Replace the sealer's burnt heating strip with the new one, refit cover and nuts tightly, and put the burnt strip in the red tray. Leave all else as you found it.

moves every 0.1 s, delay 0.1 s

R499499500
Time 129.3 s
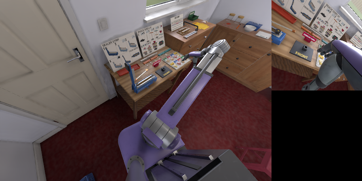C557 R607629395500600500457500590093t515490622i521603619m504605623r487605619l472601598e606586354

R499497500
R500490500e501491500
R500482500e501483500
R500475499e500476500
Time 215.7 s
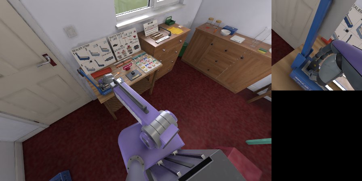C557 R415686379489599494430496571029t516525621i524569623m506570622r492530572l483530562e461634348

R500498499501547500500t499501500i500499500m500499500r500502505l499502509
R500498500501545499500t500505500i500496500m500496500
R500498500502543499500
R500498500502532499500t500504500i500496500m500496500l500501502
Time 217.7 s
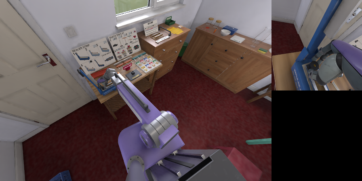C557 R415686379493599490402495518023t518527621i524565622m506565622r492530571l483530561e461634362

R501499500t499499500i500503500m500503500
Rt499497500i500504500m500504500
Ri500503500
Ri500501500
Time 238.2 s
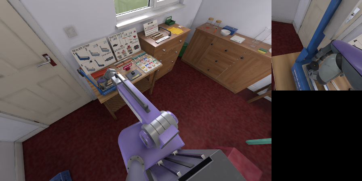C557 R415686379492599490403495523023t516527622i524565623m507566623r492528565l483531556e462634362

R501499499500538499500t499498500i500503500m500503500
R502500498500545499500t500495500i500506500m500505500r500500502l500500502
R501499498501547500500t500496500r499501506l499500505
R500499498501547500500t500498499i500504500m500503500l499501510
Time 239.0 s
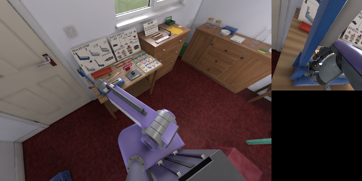C557 R415686379487599502485496599028t515526622i524569623m507569623r491531578l482532569e450634336

R501498500501520499500t500503499i500501500m500499499
R501499500500503499500t501510497i499497499m499496498r500499497l500500499
R501500501500489499500t502519493i499493498m499492497r500499496l501499496
R502500501500475500500t503526489i498488497m499488495
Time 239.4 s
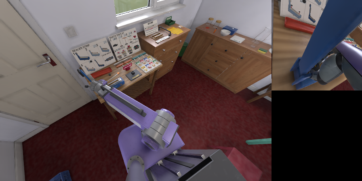C557 R415686379489599506505495600023t515528622i523566622m506566622r491531577l482532569e443634333

R502499501500463500500i499491498m500490496r500499496l502499496
R502499502500456500500t501525490m500490496r500499496l502500496
R502499502500455500500i499491498r500499496l501500496
R502499503500455501500t501524491i499492498r500499496l501499496
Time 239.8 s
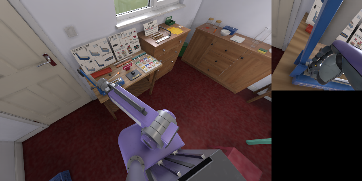C557 R415686379489599499456495589019t516530621i523563622m506564622r492530573l484531564e453634338

R501499503500455501500t500522491r500499496l500499496
R501498503500456501500t499520492i499494498m500492497r500499496
R500497503499457501500t498518494i499495499m500493498r500499496l500500498
R500496503499464502500t498516494i499496499m500494498r500500496l500501498
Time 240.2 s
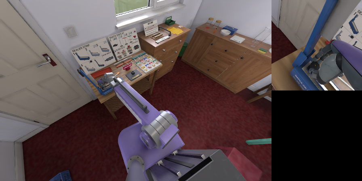C557 R415686379491599493412496548019t517530621i523564622m506564622r492529569l483530559e461634351

R500496503500474502500r500500496
R500496502500486501500t497515494i500497499m500495498r500500496
R500496502t497514495r500500496
hold
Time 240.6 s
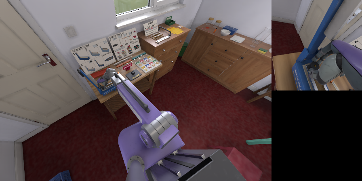C557 R415685379493599490402495518020t517529622i523564622m506565622r492529565l483531557e461634362

Rt497517494i499496499
Rt498518493m499494497
R500497502t498511497i499497500m500496499r500500499
R500499502t500502500i500499500m500499500r499500500l501500500
R500500502500502500500t500499500i500501500m500501500r500500501l501500500
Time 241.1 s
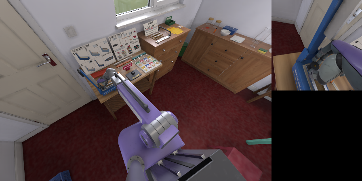C557 R415685379493599490402495518021t516529622i523564622m506565622r492529564l483531557e461634362

R501500502500509500500m500501500r500500499l500500501
R501500501500520500500t499500500i500502500m500502500r500500499l500500501
R501499499500533500500t499500499r500500499
R501499498501542500500t499497499i500504500m500504500
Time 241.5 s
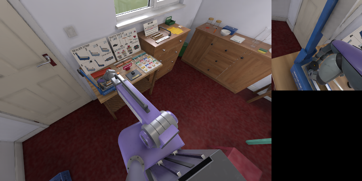C557 R415686379492599491407496537024t517526622i523566622m506566622r492529565l483531557e462634359

R502499498501547500500t500497499i500503500
R501499498501547500500
R500499498501547500500i500502500m500502500r500500503l500501504
R500499499501546500500t499503501i500502501m500499501r499503513l499501514
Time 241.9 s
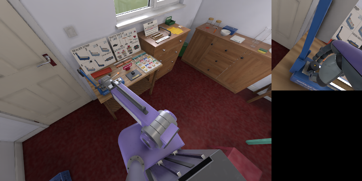C557 R415686379488599497448496585031t516524621i523569622m506569622r492529565l483531557e458634343

R500498500502545500500t499504501i500499501m500497501
R501498500502539499500l500501510
R501499500501527499500t499505500i500495500m500496500
Rt500506498i500497499m500498499l501501501
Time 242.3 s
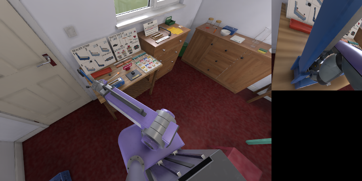C557 R415685379488599505502495600027t515526622i523568623m506567623r491532578l482532570e446634334

R501500501500496499500t502514495i499493498m500494497r500499496l501500497
R501500501500481499500t503517494i499493498m499493497l502499496
R502499501500468499500t503521493i499493499m499491497r500499496
R502499501500459500500t502525491i499491498m499490497r500499496l502499496
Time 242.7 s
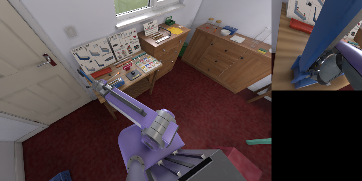C557 R415686379488599504491495600021t516529621i523564622m506564622r491531575l483531567e445634334

R502499501500456500500t502524490i499489497m500490496r500499496l501499496
R501499502500455501500t501523491i499488497m500489496r500499496
R501499502500455501500t500520492i499490497m500490496r500499496l501499496
R501499502500455501500t500518494i499491498m500491497r500499496
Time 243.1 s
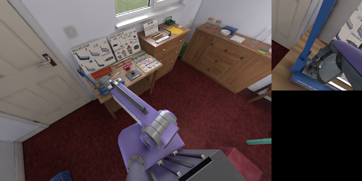C557 R415686379489599496430496572019t516530621i524564622m505564622r492530571l483530562e459634345

R500498502500456501500t500515495i499494499m500493498r500499496l501500497
R500497502499460501500t499513496m501494498r500499496
R500496502499470502500t499512496i499495499m501495498r500500496l500501499
R500496502499480502500t499509497i499497499m500497499r500500496l500501499
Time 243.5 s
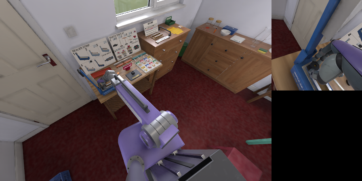C557 R415685379493599491405496530020t515529622i524564623m506564623r492529568l484530559e461634357

R501497501500490501500t499508498i499498499m500498499r500500496l500501499
Rt499507498
Rt499508498m500497499l501500501
Rt499511496i499496499m500495498
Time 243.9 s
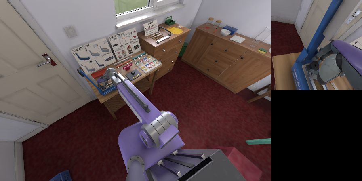C557 R415685379493599490402495518022t515528622i524565622m506565623r492529565l483531557e461633362

Rt500515495i499494499m500493498l501500501
R500497501500502500500r500500498
R500495501500505500500t500516494i499493498m499492497
R501493501500511500500t500516495m499493497
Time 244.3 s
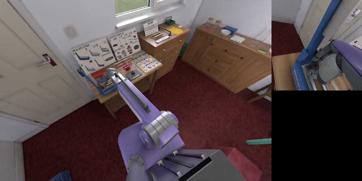C557 R415684379493599490402495520021t515529622i523564622m507564623r492529565l483531557e461633362

R501491500500516500500t499514496i499495499m500494498
R501490500500518501500t500515495i499494499
R500491500500517501500t500516495l500501500
R501494500500512500500t501514496
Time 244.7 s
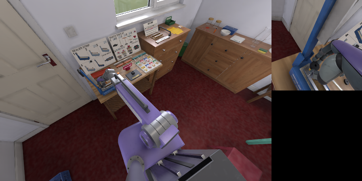C557 R415681379490599491409495540020t513529622i523564623m507565623r492529565l483531557e462631357

Rt501511497i499495499m499494498
Rt501509497m499495498l501500500
Rt501508498i500496499
Rt501507498i500497499
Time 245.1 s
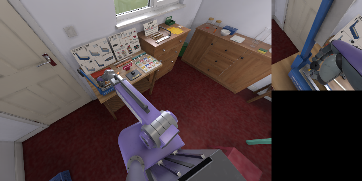C557 R415680379490599492412495547021t513529622i523565623m506565623r492529564l483531556e462630354

R503498501m500496498l500500501
R508497505t501508497
R512496511500501500500t501511497i499495499m500495498
R514495520500502500500t502514496i499493499m500493498l501500501
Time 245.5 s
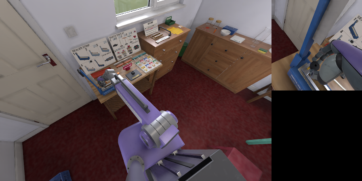C557 R417680381490599492412495547021t514529621i524565622m506565623r492529564l483531556e463629354

R508496529500505500500t502518494i499491498m500490496
R495498539500509500500t502517494
R482499545501513500500t502515495m500491497
R474500549501515500500t502514496i498493499
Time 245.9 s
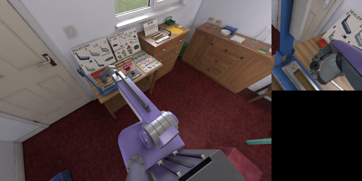C557 R417679394490599493417495555020t514530621i524564622m506565622r492529564l483531557e463629363

R470501549501516500500t502513496m500493498
R469503549501516500500t502512497i499494499
R472507545501514500500t501509498i499495499m500495499
R476515537501512500500t501507499i500497499m500496499
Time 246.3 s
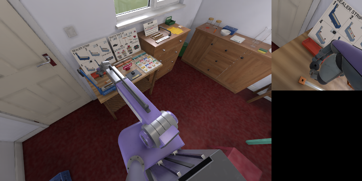C557 R405680414489599495430496572021t514529622i523564623m507565623r492529564l483531557e450629377

R483524527501509500500t501505499i499498499m500497499l501500502
R491531515501506501500t501504499i500499500m500498499r499501501l501500503
R498531506r499501503l500500505
R501529500t500503499i500499500m500499499r499501504l500500506
